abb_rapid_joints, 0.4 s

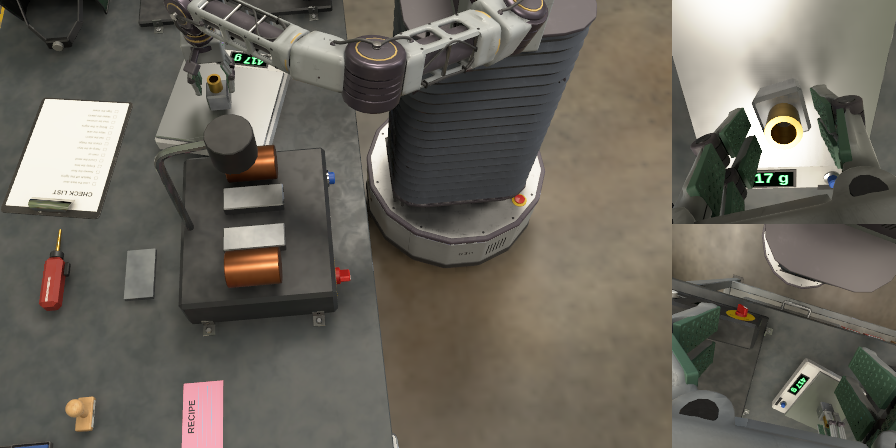R joints 128 38 -74 116 -44 108 -90, 296 -73 1275, 0 0 -100, 0 100 0, 112. L joints 109 36 -109 79 107 -85 -49, 660 201 1003, 0 -1 -100, 100 1 0, 60. Torso joints 300. Camera 425 1177 2134, 0 -47 -89, -100 8 -4
T_ROB_R: MoveAbsJ [127.6,37.6,-74.1,115.9,-44.0,107.9,-89.7], vmax, fine, tool0;
T_ROB_R: g_MoveTo 111.9;
T_ROB_L: MoveAbsJ [108.8,35.7,-109.3,79.3,106.7,-84.6,-49.2], vmax, fine, tool0;
T_ROB_L: g_MoveTo 60.2;
Set_torso [299.8];

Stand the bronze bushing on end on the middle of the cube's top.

T_ROB_R: MoveAbsJ [127.6,37.6,-74.1,115.9,-44.0,107.9,-89.6], vmax, fine, tool0;
T_ROB_L: MoveAbsJ [113.5,35.7,-108.4,78.2,109.6,-89.3,-50.1], vmax, fine, tool0;
